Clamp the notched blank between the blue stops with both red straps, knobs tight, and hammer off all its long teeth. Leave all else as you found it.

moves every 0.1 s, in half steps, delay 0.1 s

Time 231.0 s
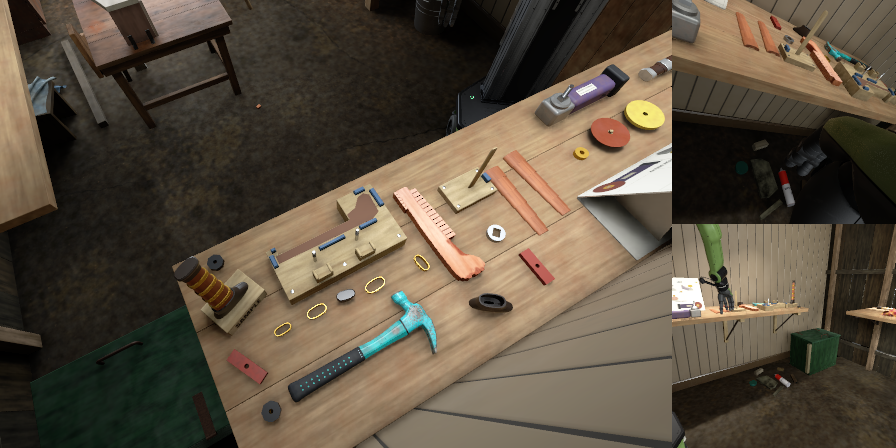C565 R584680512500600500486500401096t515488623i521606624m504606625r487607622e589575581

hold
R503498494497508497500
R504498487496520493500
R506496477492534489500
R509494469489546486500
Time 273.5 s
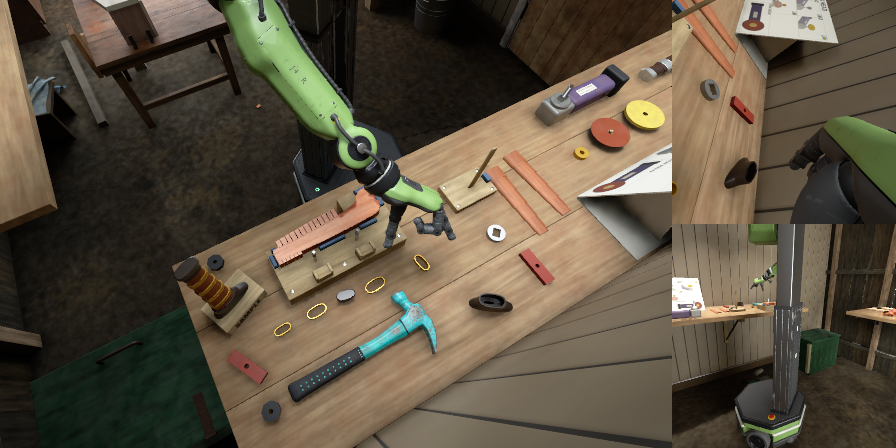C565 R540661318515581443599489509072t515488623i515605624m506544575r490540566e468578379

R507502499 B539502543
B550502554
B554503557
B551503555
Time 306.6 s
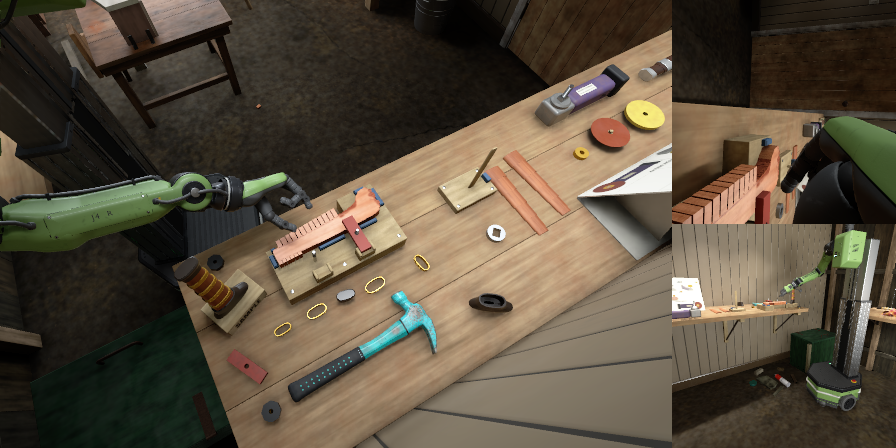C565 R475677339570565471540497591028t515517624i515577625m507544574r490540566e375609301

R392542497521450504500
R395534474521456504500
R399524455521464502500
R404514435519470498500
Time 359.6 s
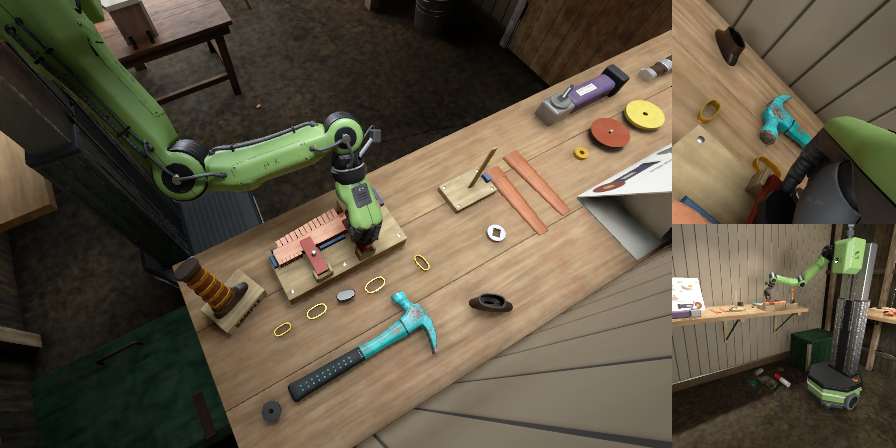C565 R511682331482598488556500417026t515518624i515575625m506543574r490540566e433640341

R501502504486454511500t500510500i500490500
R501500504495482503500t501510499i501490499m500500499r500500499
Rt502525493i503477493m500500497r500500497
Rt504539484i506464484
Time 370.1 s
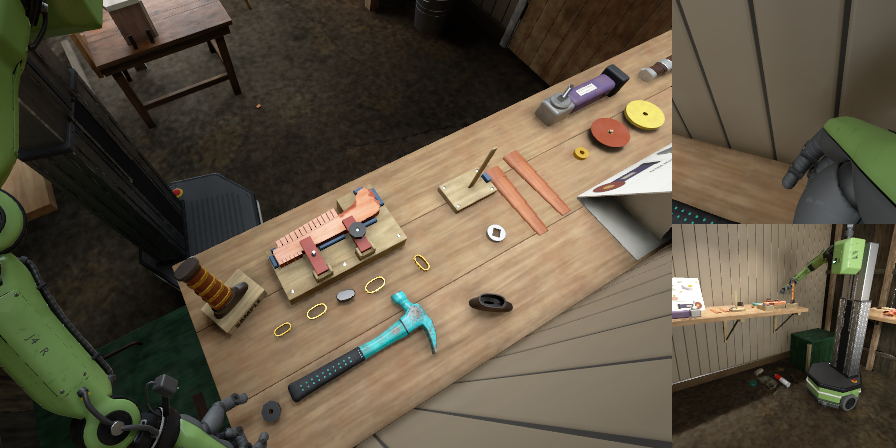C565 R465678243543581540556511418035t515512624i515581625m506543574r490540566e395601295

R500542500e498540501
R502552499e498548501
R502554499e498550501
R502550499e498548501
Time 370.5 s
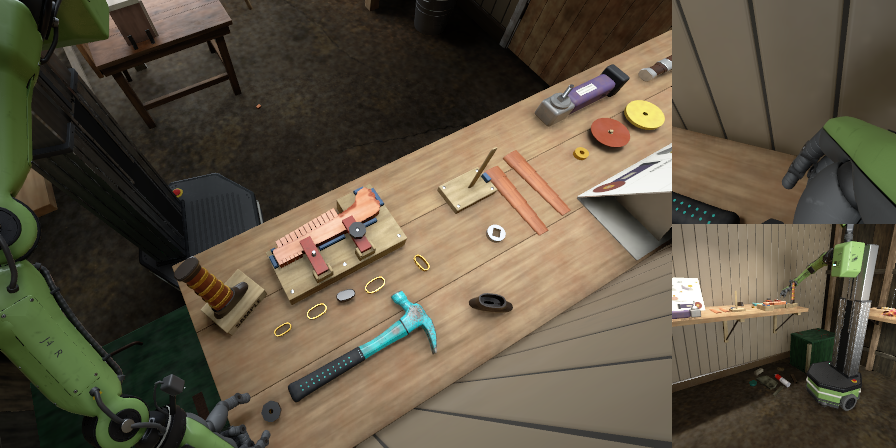C565 R464687243543581539555511417035t515512624i515581625m506543574r490540566e394611295

R502538499e502542499
R502520499
hold
hold
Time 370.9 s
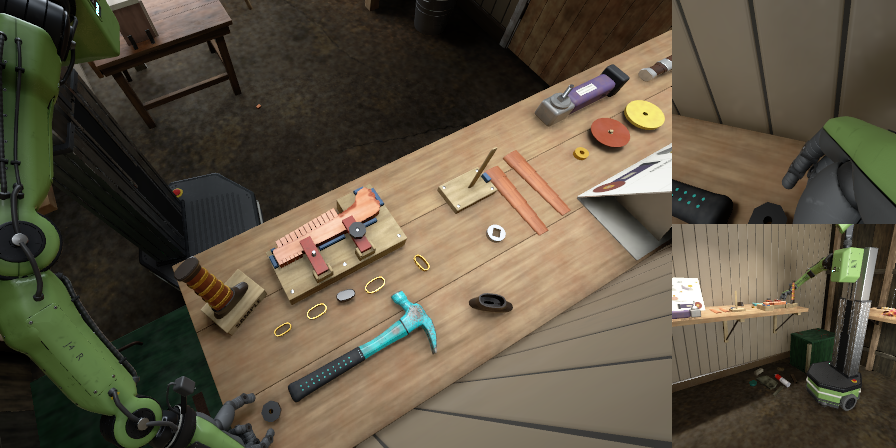C565 R465694243543581540555511418035t515512624i515581625m506543574r490540566e395616295

hold
hold
R510512503497504499500
R517522506493508498500
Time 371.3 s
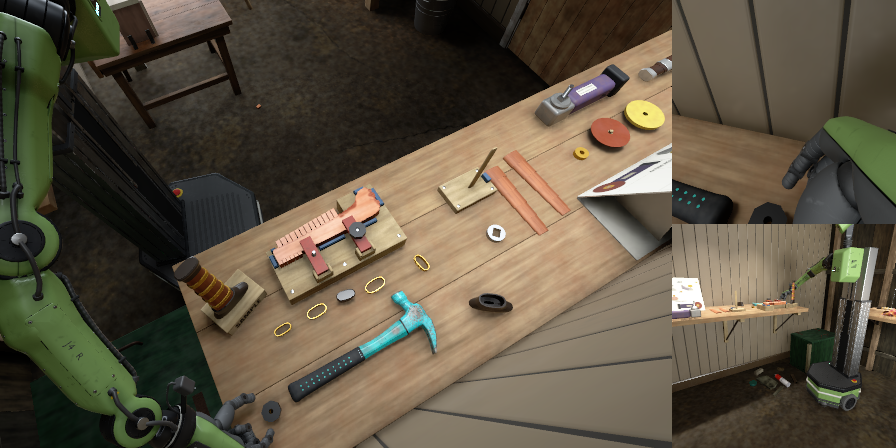C565 R465694243543581540555511418035t515512624i515581625m506543574r490540566e394616295

R517528511490510495500
R512530508489510494500
R505530507492508495500
R501528504494506496500
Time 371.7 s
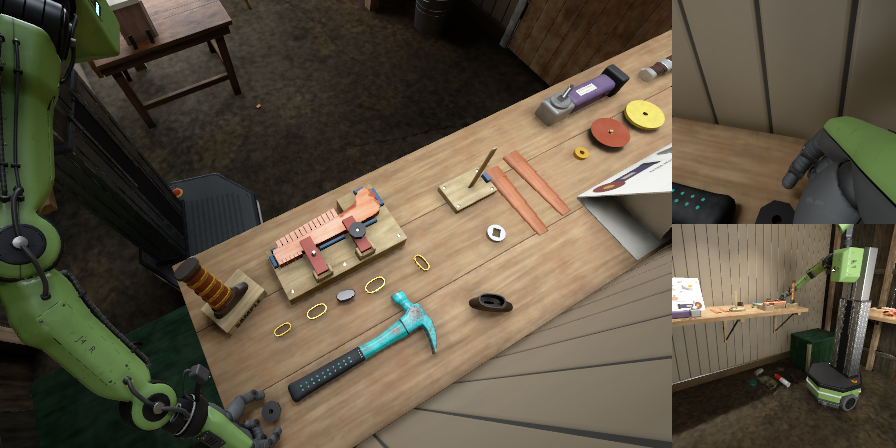C565 R468700244548582531550503413035t515512624i515581625m506543574r490540566e392621296

R502516499495504498500
hold
hold
Rt501505500i500496500
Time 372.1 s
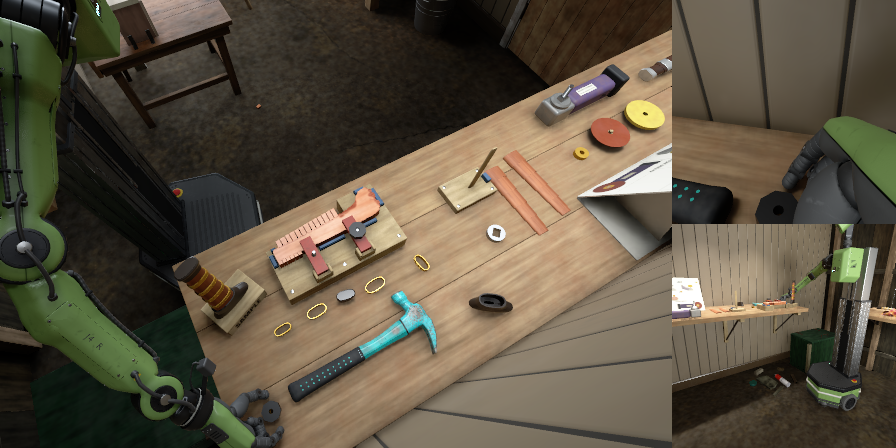C565 R468703244550582527548500412035t515512624i515581625m506543574r490540566e392623297

R498500501t501513500i500488500
Ri500488500
Rt500507500i500493500
Rt500504499i500496499m500500499
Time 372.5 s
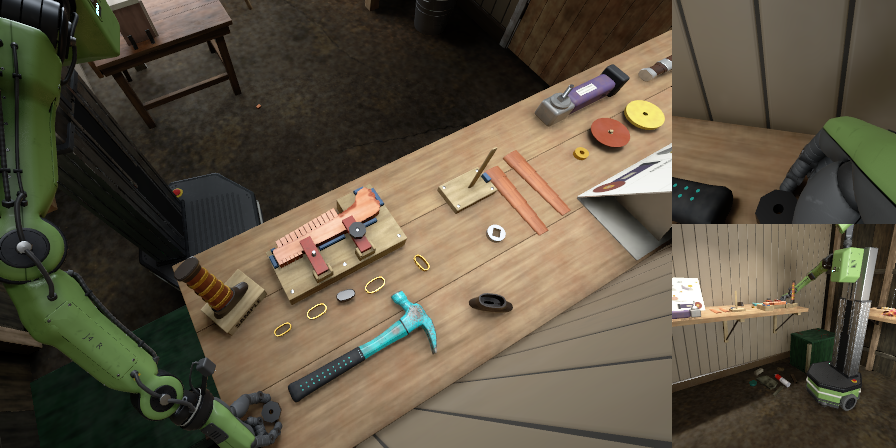C565 R468703244550582527548500412019t516523624i515571625m506543574r490540566e392623297

Rt500511497i501489497m500500497r500500498
Rt501519495i502481495r500500497
Rm500500497r500500497
Rt502519495i503480495m500500497r500500497
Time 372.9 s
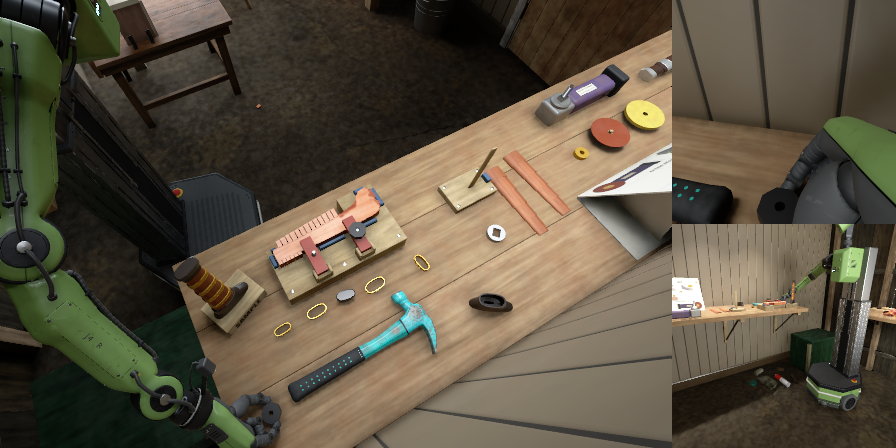C565 R468703244550582527548500412017t515524624i515569625m507543571r490540563e392623297

Rt502520495m500500497r500500497
Rm500500497r500500497
Rm500500497r500501497
hold
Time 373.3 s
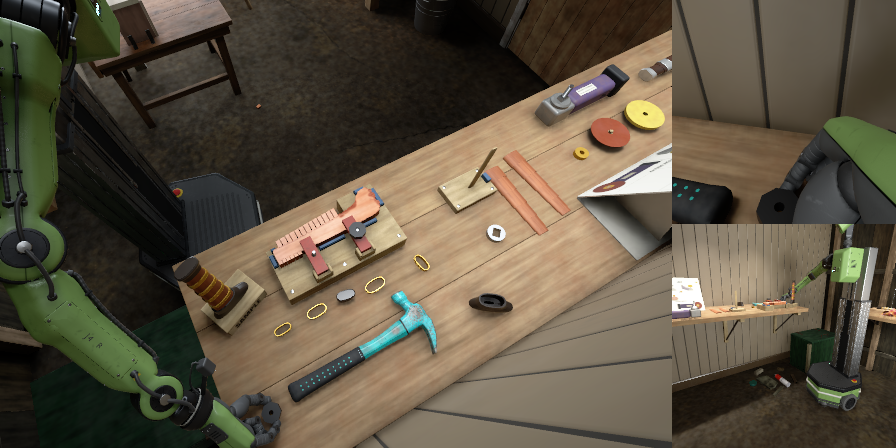C565 R468703244550582527548500412017t515524624i515569625m507543567r490540560e392623297

Rm500500497r500501498
R500490500e500492500
R500476500m500501498r500501498e500478500
R501460502e500462500
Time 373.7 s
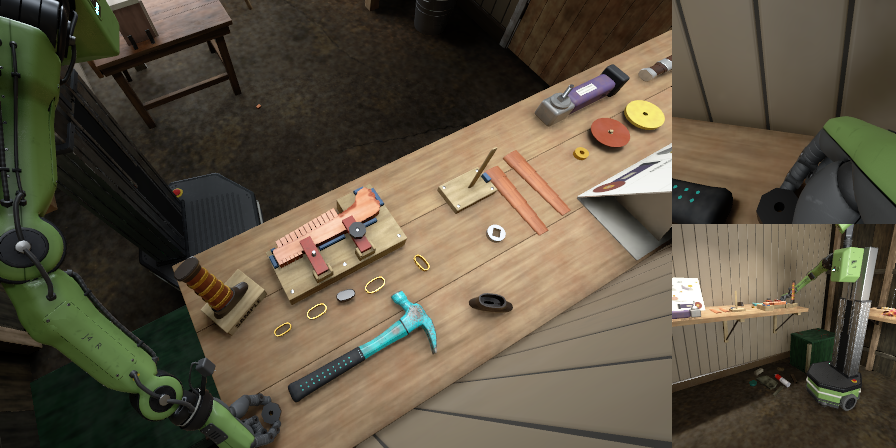C565 R468701244550582527548500412017t515524624i515569625m507544564r490542557e392621297

R499450503e501450497
R499440503e503442497
R499444503e503444497
R499446503e502448499
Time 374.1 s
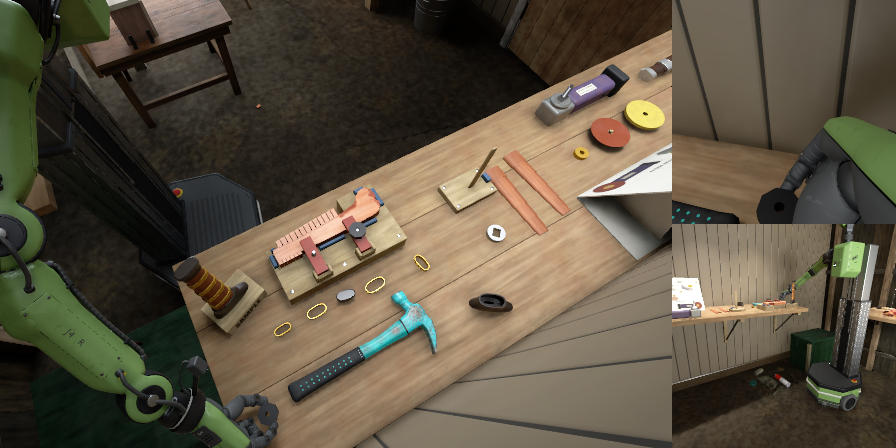C565 R469691244549582528548501412017t515524624i515569625m507544563r490542556e392613297

R497452503e500454500
R497450503e500452500
R497452503e500454500
R499458503e498460501
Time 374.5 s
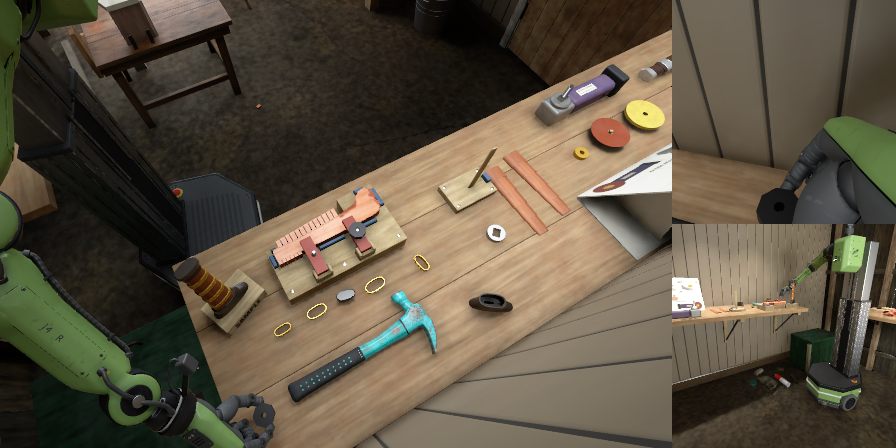C565 R468679244549582528548501412017t515524624i515569625m507544563r490542556e392600297

R497472503e497474503
hold
hold
hold
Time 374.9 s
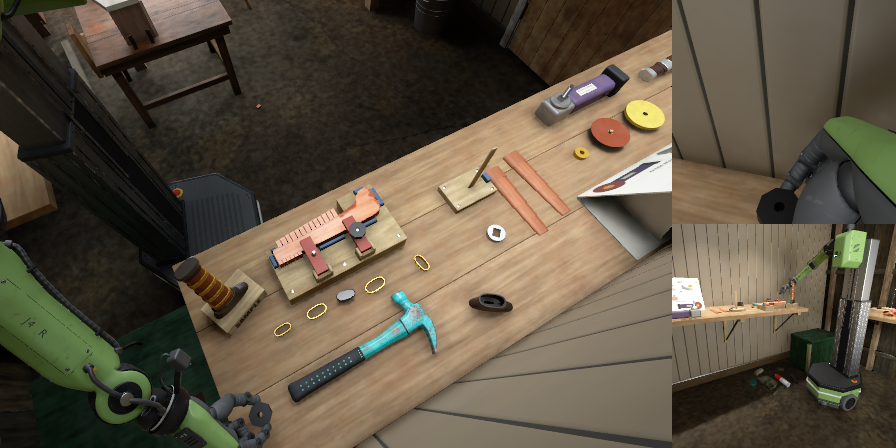C565 R468676244550582527548500412017t515524624i515569625m507544563r490542556e392597297

hold
hold
R485506510507496502500
R469516519512490504500
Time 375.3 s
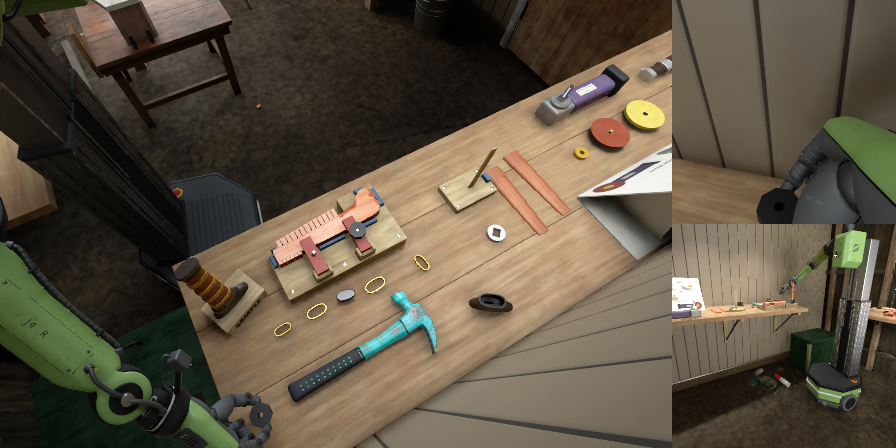C565 R467676245549582529549502413017t515524624i515569625m507544563r490542556e391596297

R456522525517488506500
R453520529519488505500
R448518533522488507500
R443518537523486508500
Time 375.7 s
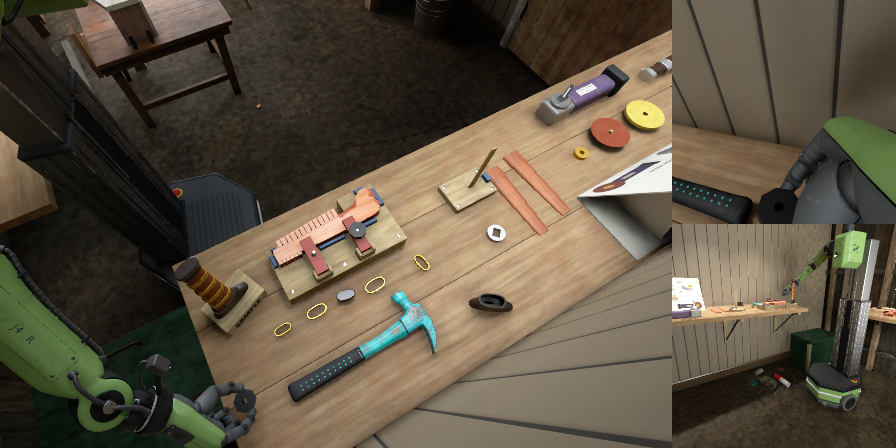C565 R457681251543579544556516418017t515524624i515569625m507544563r490542556e388597297

R440516540523486508500
R440512540523486508500
R440510540524488508500
R441508542524488506500
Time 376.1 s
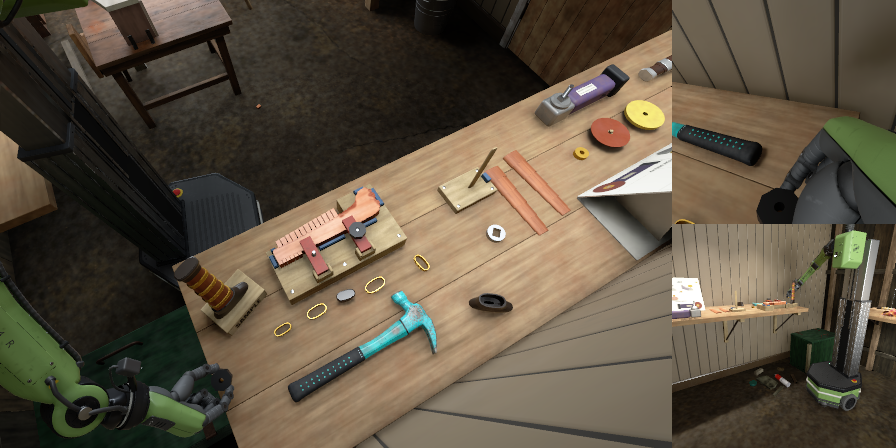C565 R445684260533572560561532428017t515524624i515569625m507544563r490542556e384597297

R442506544524488506500
R442504544523488508500
R443502548524488508500
R444500549524488506500
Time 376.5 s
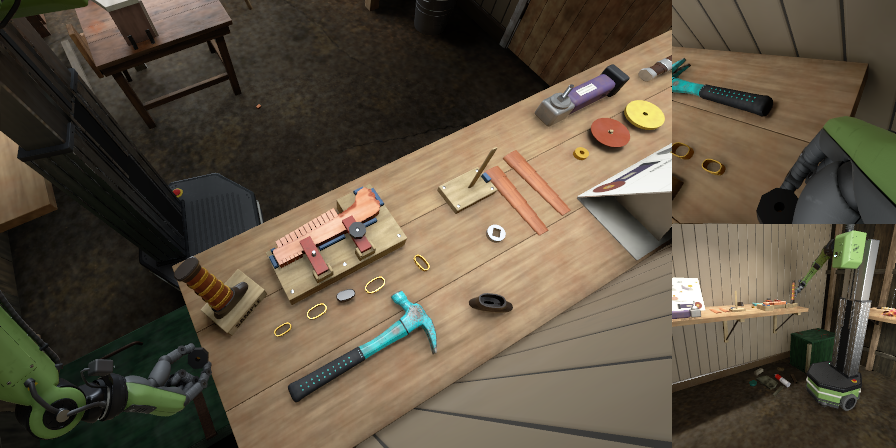C565 R434685268526564573565545438017t515524624i515569625m507544563r490542556e381597296

R447498551524488506500
R449496552524488506500
R453496555523490504500
R454498558522490502500
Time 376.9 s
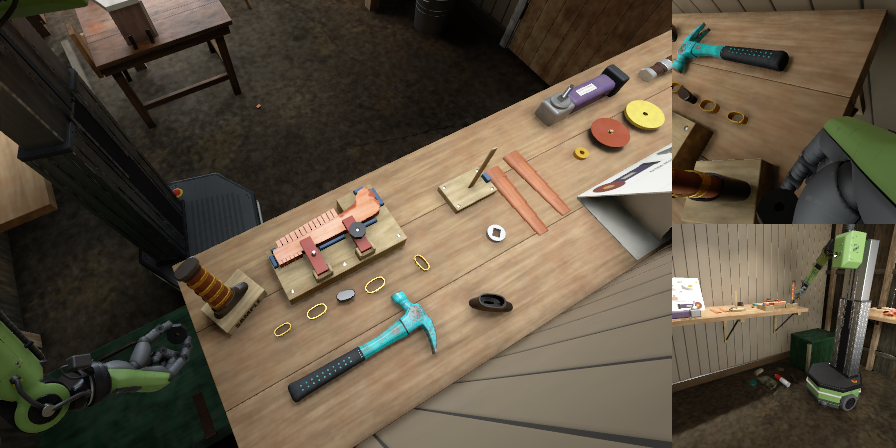C565 R421684281516549585567558454017t515524624i515569625m507544563r490542556e375596297

R460496563522488502500
R465496565522488500500
R471498569521490498500
R478502571518492497500
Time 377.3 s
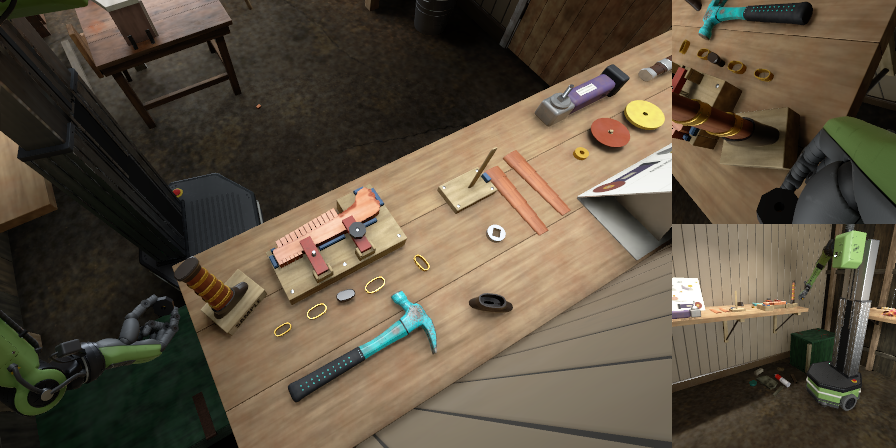C565 R413684295509535593570564469017t515524624i515569625m507544563r490542556e371596297

R488502573516492498500
R495502575514492497500
R503504574511492496500
R509504574509494495500
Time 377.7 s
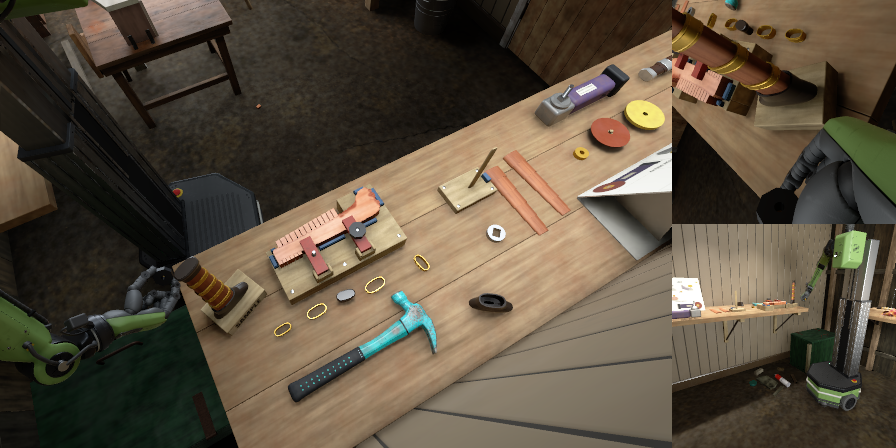C565 R412684310505525597573565480017t515524624i515569625m507544563r490542556e368596297

R515504573507494495500
R521506571502496495500
R527506569
R532506567499500496500
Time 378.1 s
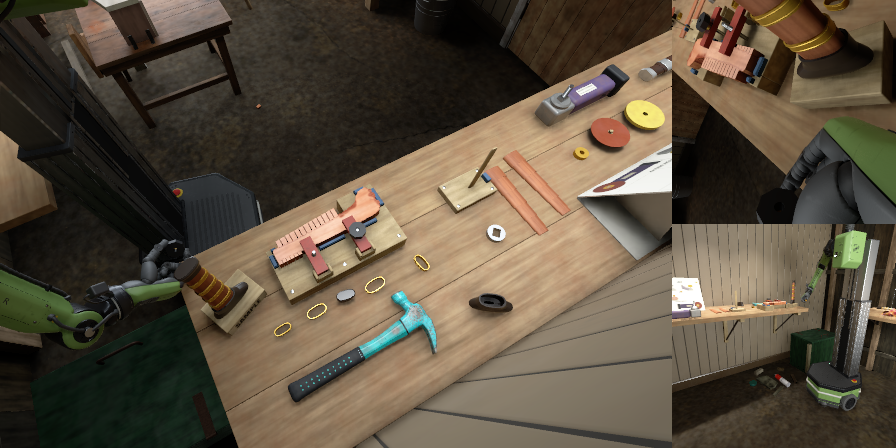C565 R416685325502522597576563484017t515524624i515569625m507544563r490542556e368596298

R540504564495500498500
R547504561491502499500
R551504555489502500500
R556502551487504499500
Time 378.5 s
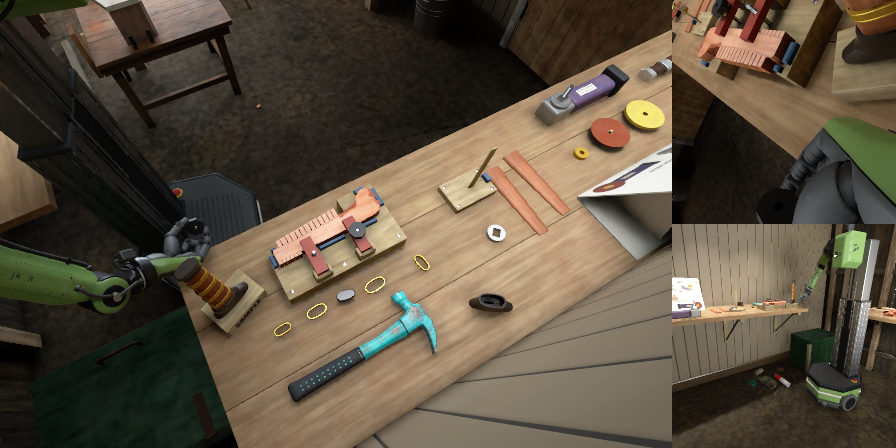C565 R425686338503527596577561480017t515524624i515569625m507544563r490542556e370596297

R560502545485506499500
R563496542485508499500
R566494537482508498500
R566490532481508496500
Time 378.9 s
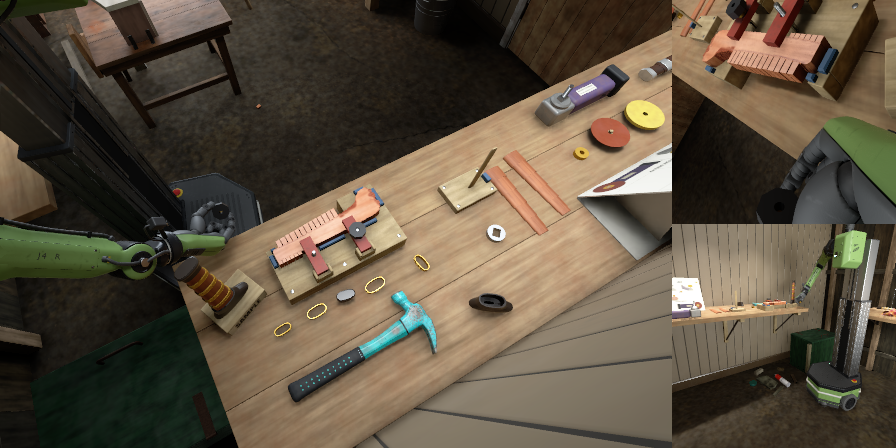C565 R438686347508538592576558469017t515524624i515569625m507544563r490542556e374596297

R568486527481510496500t503520495m500501499r500501500
R570482520479512495500
R570480514479516495500
R569476506478518493500
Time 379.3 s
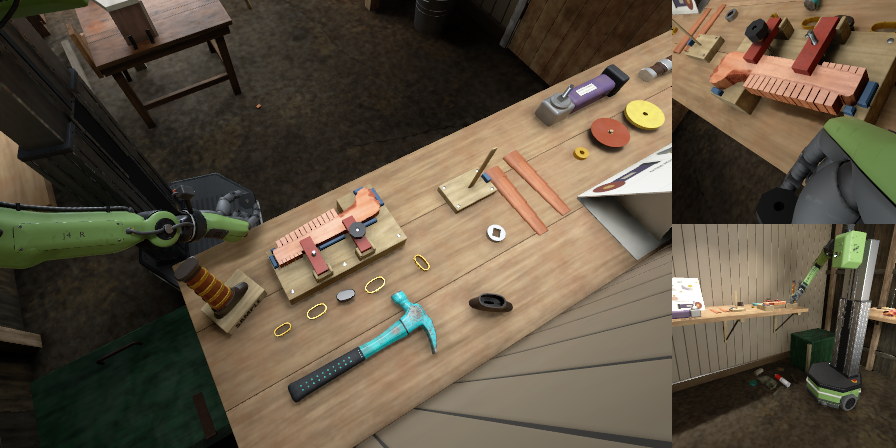C565 R451684351516549586575551457017t516525624i515569625m507545563r490543556e379596296

R567476496476520492500
R565476486476522492500
R560476477476526492500
R554476468476528492500
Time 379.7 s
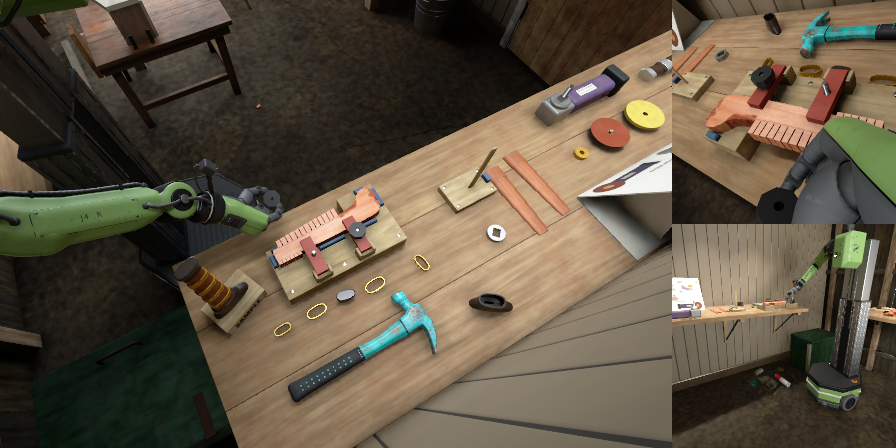C565 R467679348533563571568537436017t517525624i515569625m507545563r490543556e385597297

R548478462476528494500
R542480458479528495500
R535482452479530495500
R528484451480532497500
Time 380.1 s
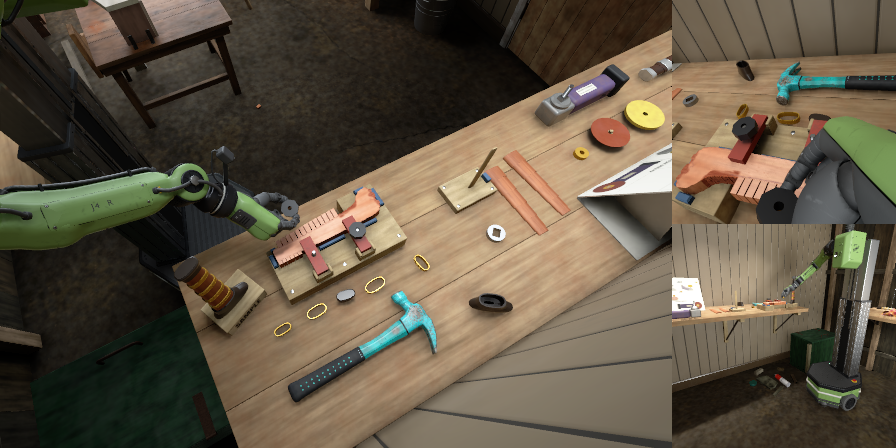C565 R477675338548571552554523419017t517525624i515569625m507545563r490543556e387600298

R522486451480532499500
R518490452480532499500
R512492453481532501500
R505494453484534504500
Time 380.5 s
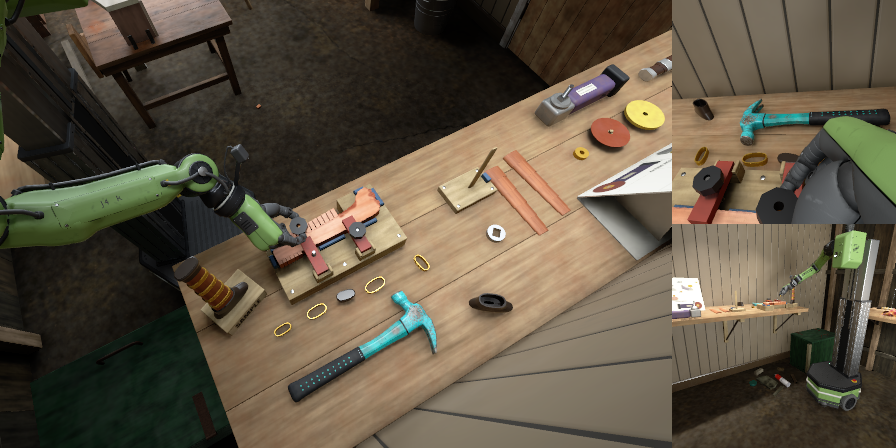C565 R481673327557577529534510406017t517525624i515569625m507545563r490543556e386607301

R500496455485532506500
R495498459488530507500t501519495i503480494
R493498466490526508500
R492500473492522507500
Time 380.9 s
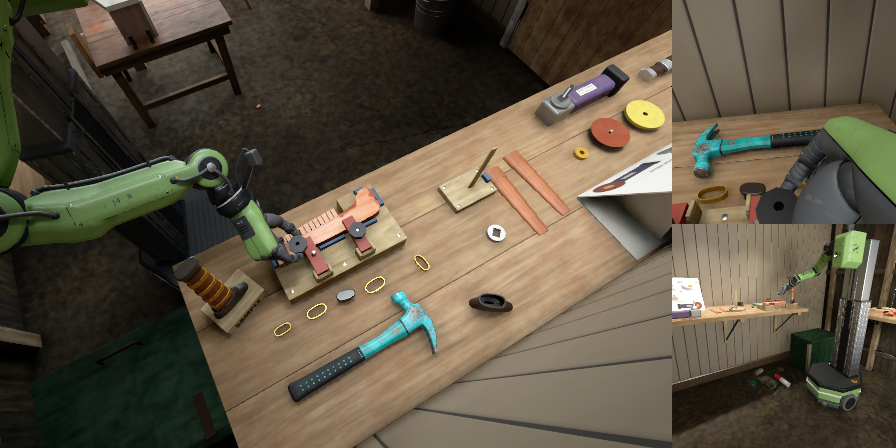C565 R480673318558581511514503401017t517525624i516569625m507545563r490543556e386612304

R494500485495514504500
hold
hold
hold
R516506507501490502500
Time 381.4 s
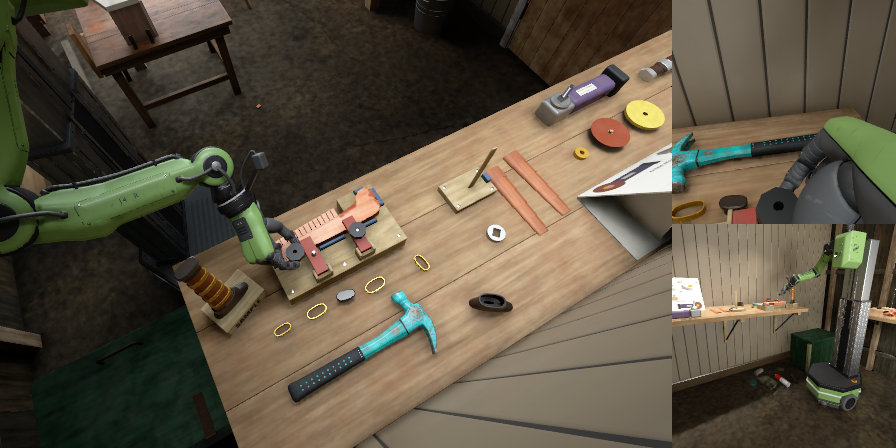C565 R479673315557582504506500400017t517525624i516569625m507545563r490543556e387616306

R534512515501478502500
R540518519501474502500
R536518516500474500500
R521516509500480500500
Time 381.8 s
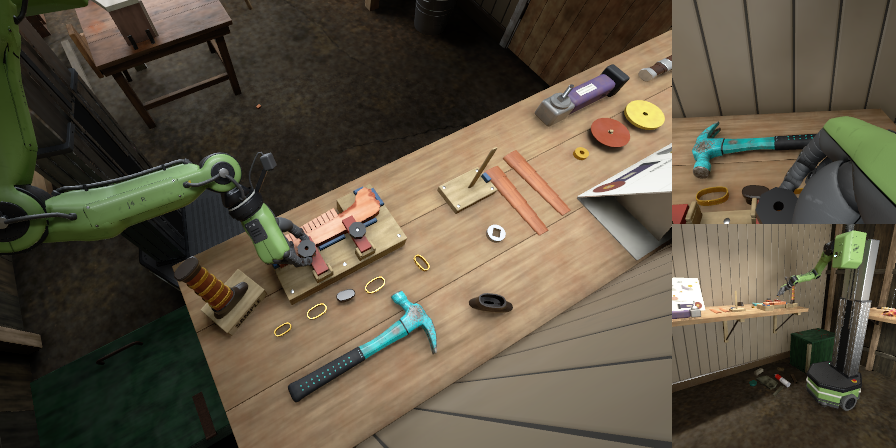C565 R486676319554583513522501403017t516525624i516569625m507545563r490543556e388620309

R508512503500484500500
R500512500500488500500
R499510498500492500500
R499508498500492500500
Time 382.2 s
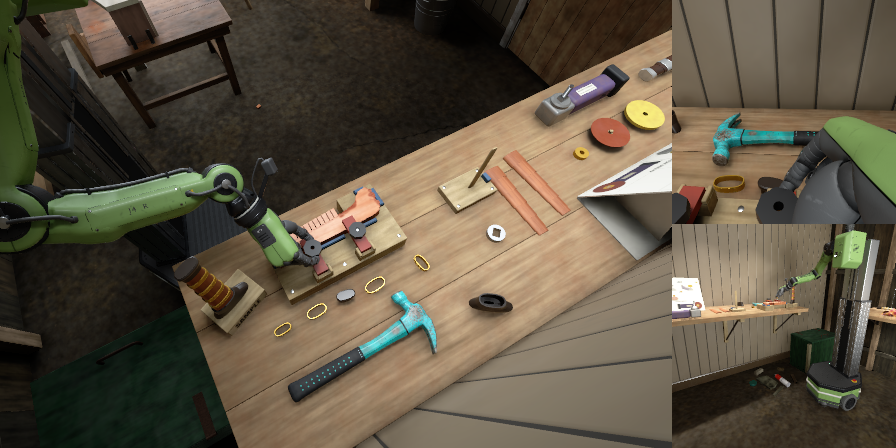C565 R487679319553583518531501405017t516525624i516569625m507545563r490543556e387620309

R500506500500492500500
R500506500
hold
hold
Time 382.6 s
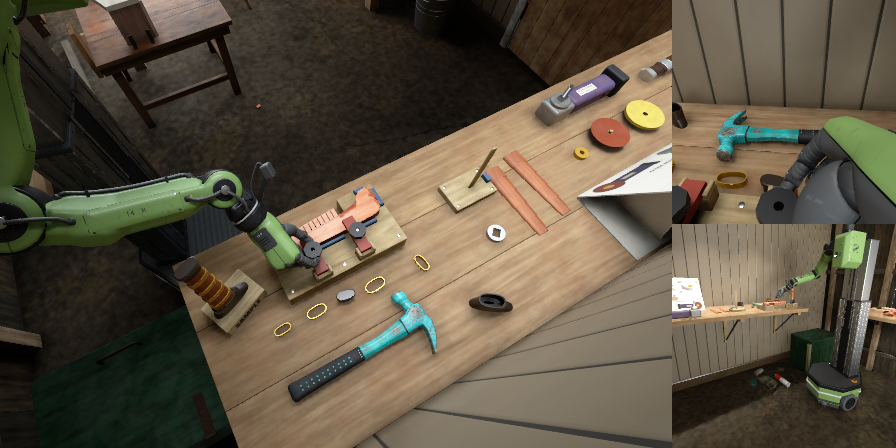C565 R487680319552583520535500406017t517525624i516569625m507545563r490543556e387619308

hold
R500502500500498500500t502530489i504470488m500500501
R500506500500494500500t503538484i506462482
R498508501500492500500t504540483i504461481
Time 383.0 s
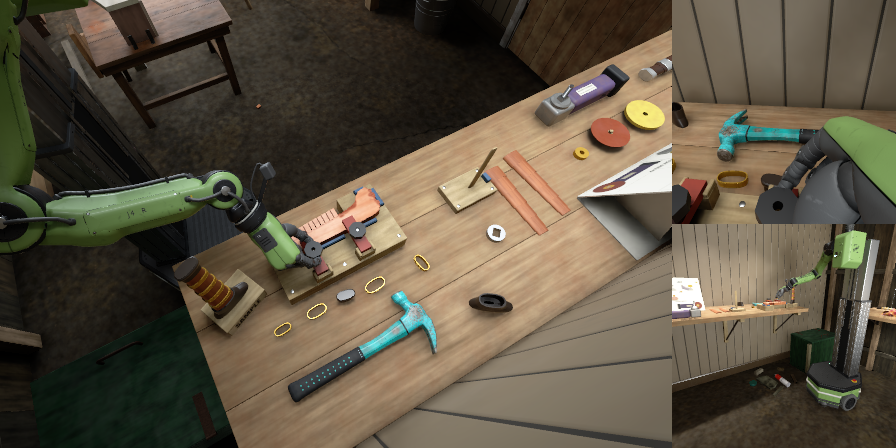C565 R487680319552583520536500407017t515525624i520568625m507545563r490543556e387619308

R500506500499498503500t507542481i503458478
R502504499495520508500t506540482i506460480m500500499
R503498501495538515500t503530489i505469488
R503496501496530512500t500511498i501490498m500499500
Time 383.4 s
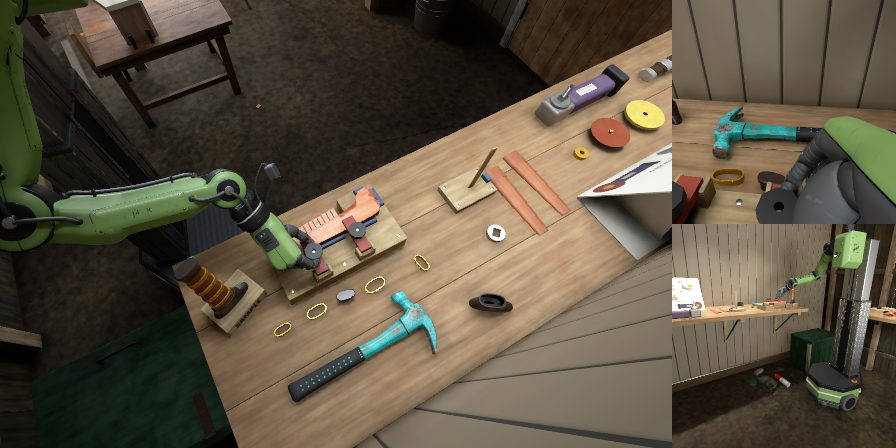C565 R488682319549586513525500403017t516525624i515568625m507545563r490543556e389625313

Rt499500500i501501501m500500501
R499496498t500499499i501503500
R499498498500500500500t501498499i501504500
Rt500498500i500505500
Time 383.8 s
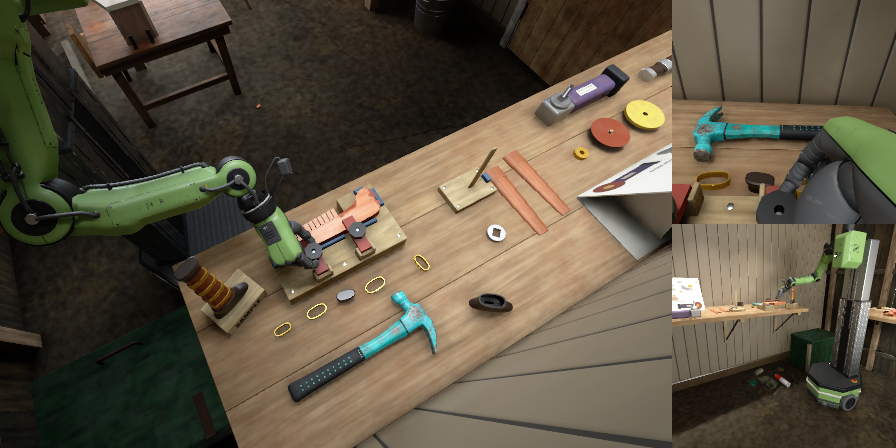C565 R488681319548587510520500402022t515521624i515570625m507545564r490543556e390627315

R501500502t500496500m500499504r500498504
Rm500498507r500497506
R501500502500502500500t500499500m500499508r500498507
R501498502498510507500m500500506r500499505
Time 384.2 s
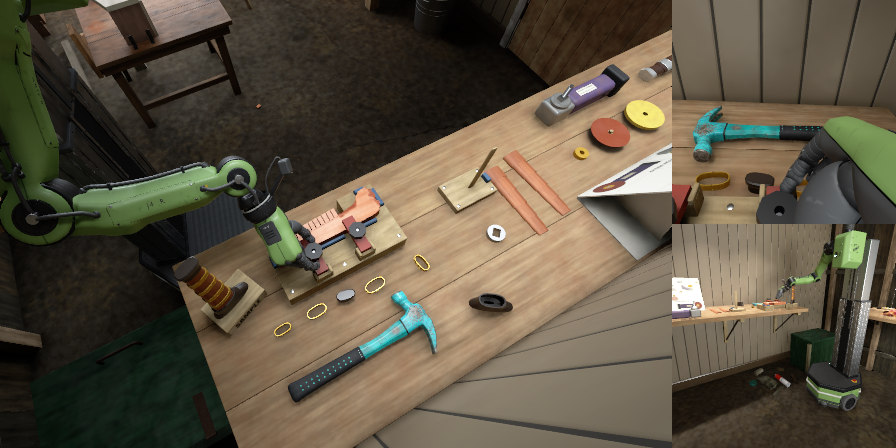C565 R488681319548587510520500402027t515517624i515575626m507543570r490540562e390628315

R501498502497518514500r500500504
R503498503497522520500i500501500
R506498504497522527500m500500501
R508498503497520537500
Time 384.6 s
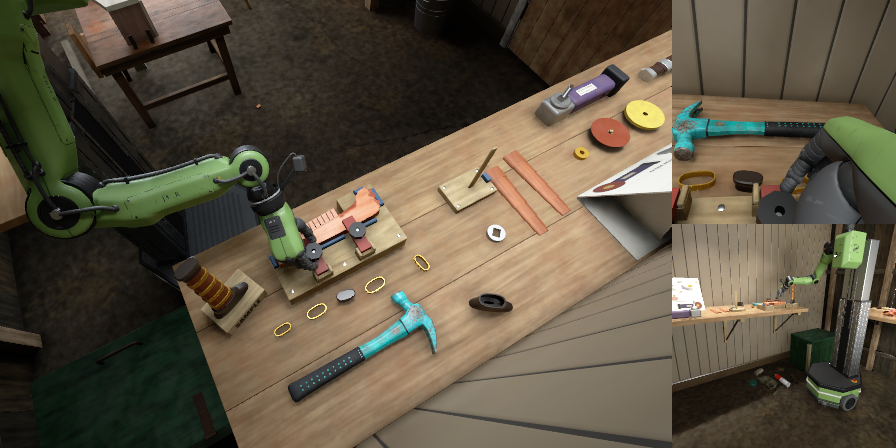C565 R488681319536593502505500400027t515518624i515575626m507544574r490540566e398633323

R509498501498512546500
R509498501497496548500
R508496499498478546500
R504498499497466536500
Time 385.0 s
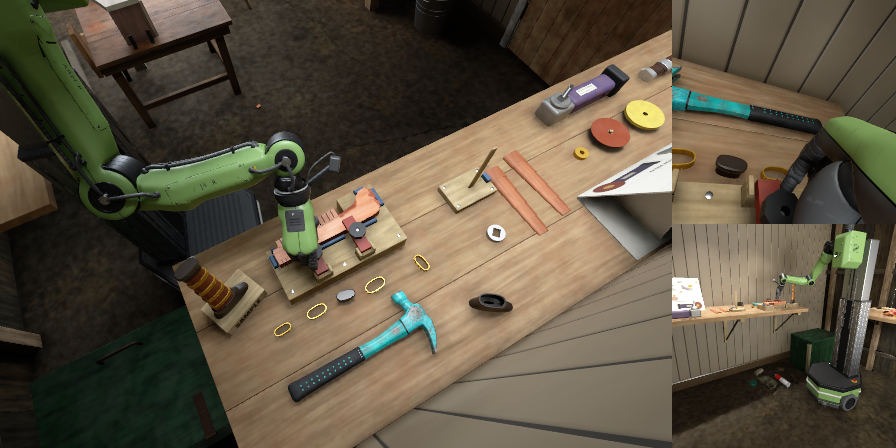C565 R489681319504600500507500400027t515518624i515575626m507544574r490540566e411635332

R502498499497460525500
R503498501496458519500
R504498505495458515500
R510500520500472500500
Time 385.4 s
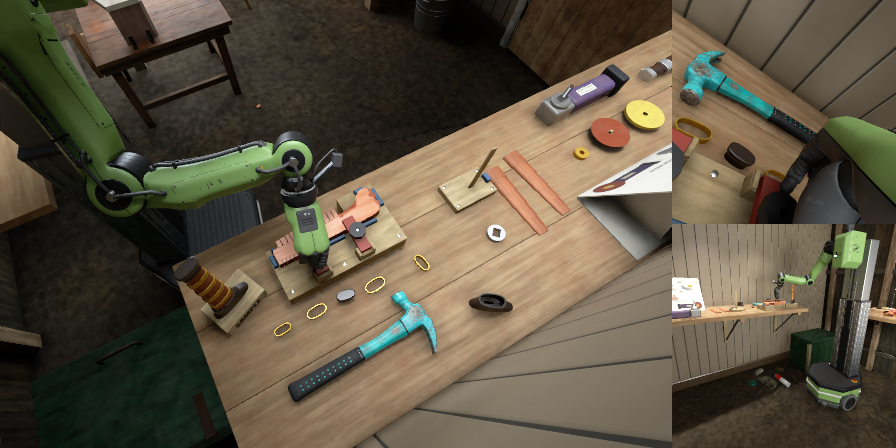C565 R489681319488599496536500407027t515518624i515575626m507544574r490540566e412635331

R512500532506490487500
R500500523505500492500
R486500503499500503500
R478500493497500508500i500497500
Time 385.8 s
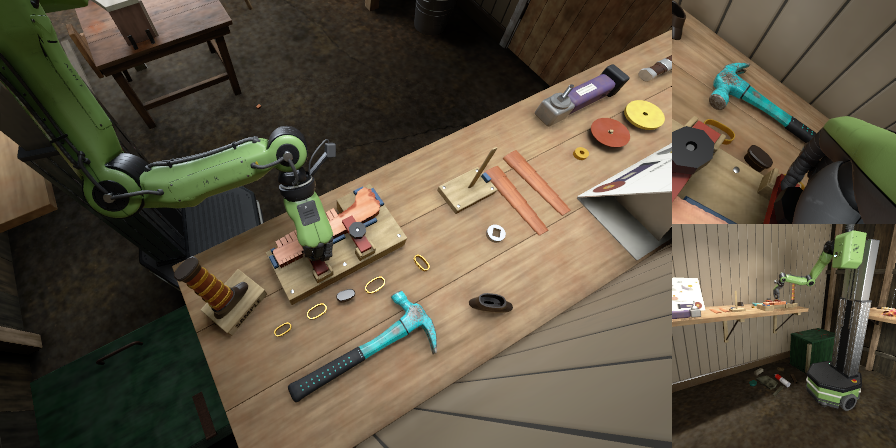C565 R489681323493600497540500408028t515518624i516579626m507544574r490540566e410636332

R473502491495502510500
R467502498497502510500i499494499
R465500503497502508500i499492499
R473500496497500510500i499490499
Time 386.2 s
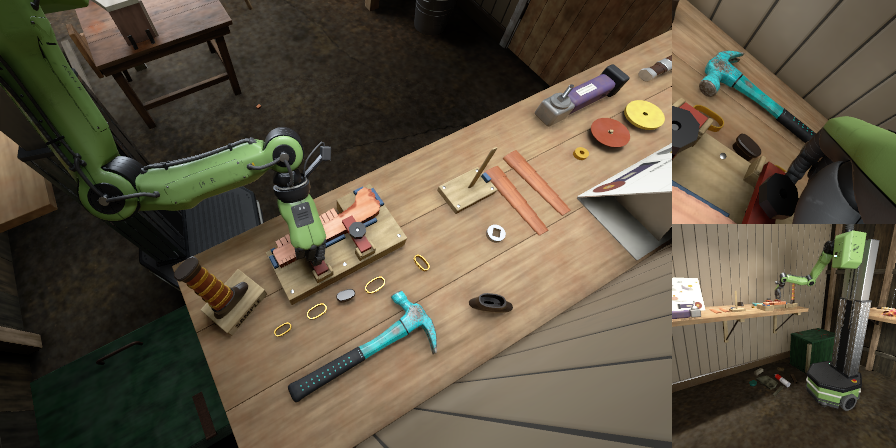C565 R484681322487599494540500408030t515518624i514581626m507544574r490540566e407636330

R489500483496500512500i500489499
R515500466495500510500i501491499
R534500459i501499500
R535500474500500500500i500504501
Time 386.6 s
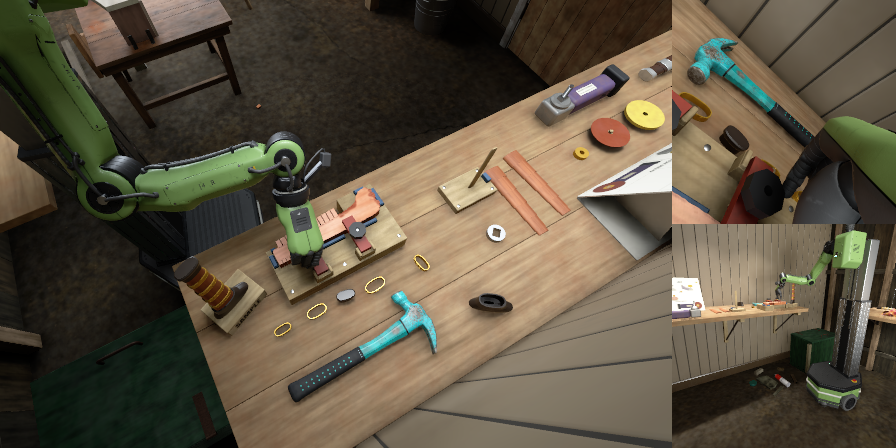C565 R485681316480598492540500408024t515518624i515570625m507544574r490540566e411634330

R528498496502500495500
R524496508505500490500t502504500
R529498508504500488500t505506500i500501500
R532498500505500490500t506509500
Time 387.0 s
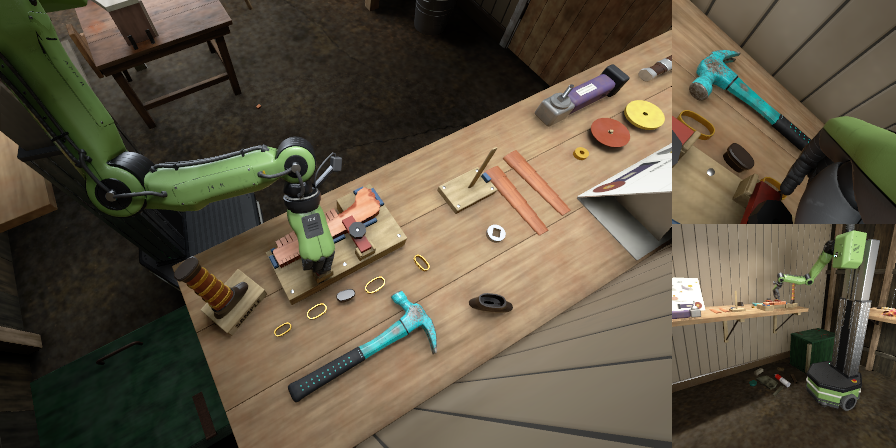C565 R490681316485599494540500408034t511511624i515575626m507544574r490540566e413634331

R533498496503502490500t507512500
R524500506505502490500t505515499
R510502520505500490500t502514499
R486500535505500490500t501510499
